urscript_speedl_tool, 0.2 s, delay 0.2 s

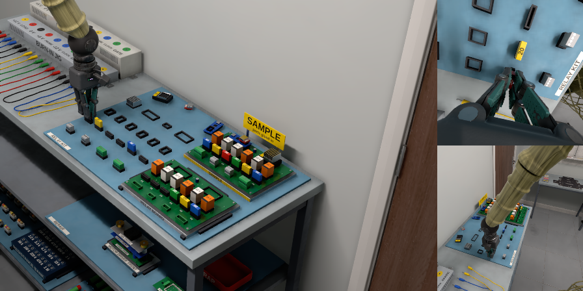R -335 1098 1787, 0 100 0, -72 0 -69, 8. Base. Camera 1147, 3 56 83, 100 -6 0

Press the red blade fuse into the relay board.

speedl(in_tool([0.078, 0.012, -0.123, 0.00, 0.00, 0.00]), a=5)
rq_move(255)
set_base([0.000, 0.000, 0.00])
